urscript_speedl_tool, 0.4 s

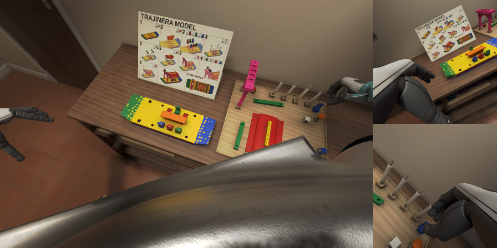R 561 530 380, 1 100 5, 26 -5 96, 18, tips 15 30 124, 21 63 125, 4 63 125. L -415 418 173, 29 96 -8, -27 0 -96, 96, tips 15 12 123, 21 -106 124, 4 -106 125. Base. Head -17 63. Camera 681, 0 89 45, 100 0 0

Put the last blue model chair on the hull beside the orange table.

speedl(in_tool([-0.078, 0.114, 0.111, 0.01, -0.02, 0.24]), a=5) # right
rq_move(208) # right
set_thumb([0.000, 0.000, 0.000]) # right
set_index([0.000, 0.000, 0.000]) # right
set_middle([0.000, 0.000, 0.000]) # right
speedl(in_tool([0.000, 0.000, 0.000, 0.00, 0.00, 0.00]), a=5) # left
rq_move(0) # left
set_thumb([0.000, 0.000, 0.000]) # left
set_index([0.000, 0.000, 0.000]) # left
set_middle([0.000, 0.000, 0.000]) # left
set_base([0.000, 0.000, 0.000])
set_head([0.00, 0.00])
